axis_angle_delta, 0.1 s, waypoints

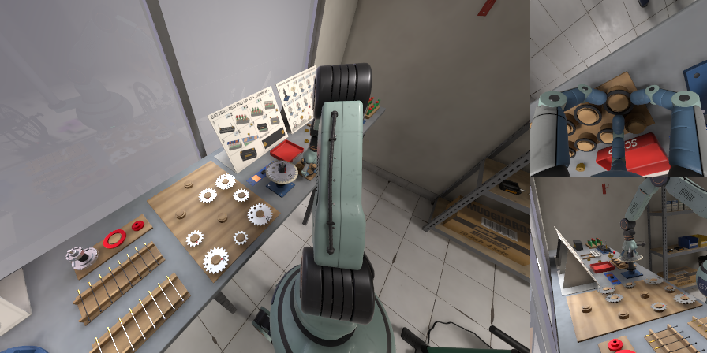R 245 -468 17, 0 0 -100, 89 46 0, 38, tips 0 -27 132, 23 13 132, -24 13 133. Base. Camera 22 149 673, 42 -52 -74, -77 -63 0

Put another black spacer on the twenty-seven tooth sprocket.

position: 0.0 0.0 1.2; rotation: -0.06 0.00 1.00 0.5; gripper: 2.3; thumb: 0.0 0.1 0.0; index: -0.3 -0.1 -0.1; middle: 0.3 -0.1 -0.1
base: 0.0 0.0 0.0
